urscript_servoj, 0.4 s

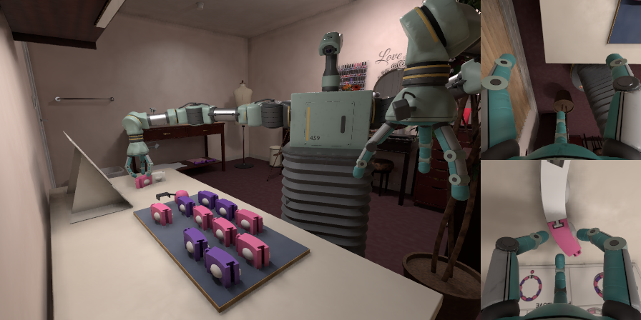R joints 78 95 -88 45 -112 104 65, 200 -803 58, 2 6 -100, 85 52 5, 48, tips 0 -31 146, 32 19 146, -26 13 145. L joints 111 27 -97 81 -111 116 -75, 547 144 232, 0 0 -100, 0 -100 0, 142, tips 0 82 147, 71 -41 147, -71 -41 147. Torso joints 255. Base. Camera 1026 6 356, -91 -35 -22, -35 94 -2
servoj([1.3627, 1.6578, -1.5296, 0.7859, -1.9531, 1.8105, 1.1432]) # right
rq_move(168) # right
set_thumb([0.000, -0.031, 0.146]) # right
set_index([0.032, 0.019, 0.146]) # right
set_middle([-0.026, 0.013, 0.145]) # right
servoj([1.9340, 0.4659, -1.6993, 1.4223, -1.9364, 2.0324, -1.3008]) # left
rq_move(0) # left
set_thumb([0.000, 0.082, 0.147]) # left
set_index([0.071, -0.041, 0.147]) # left
set_middle([-0.071, -0.041, 0.147]) # left
set_torso([0.255])
set_base([0.000, 0.000, 0.0000])

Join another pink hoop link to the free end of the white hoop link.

servoj([1.3566, 1.6973, -1.3382, 1.1278, -2.1737, 1.9967, 1.0631]) # right
rq_move(142) # right
set_thumb([0.000, -0.039, 0.146]) # right
set_index([0.035, 0.020, 0.146]) # right
set_middle([-0.033, 0.019, 0.146]) # right
servoj([1.9336, 0.4656, -1.6996, 1.4207, -1.9363, 2.0322, -1.3019]) # left
